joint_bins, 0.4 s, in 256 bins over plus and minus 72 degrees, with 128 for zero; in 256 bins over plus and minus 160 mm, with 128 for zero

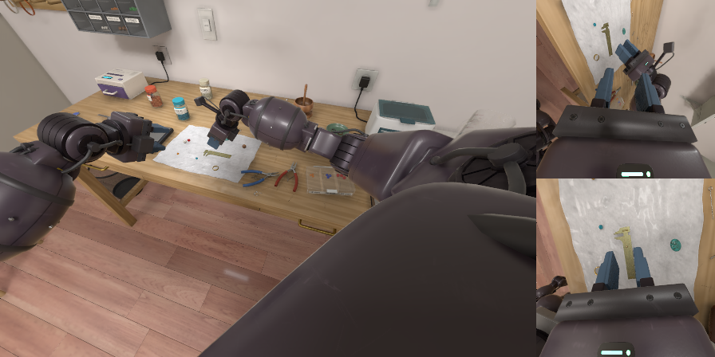R joints 50 43 -23 86 -126 69 -7, 761 -254 67, 45 30 -84, 57 -82 2, 26. L joints 71 30 -47 94 -125 50 88, 707 -89 192, 41 -71 -57, 15 -57 81, 36. Torso joints 179. Camera 214 -49 502, 52 -41 -75, -62 -78 0

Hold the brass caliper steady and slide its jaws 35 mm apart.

125 124 127 121 125 121 123 70 128 128 128 128 128 128 128 97 128
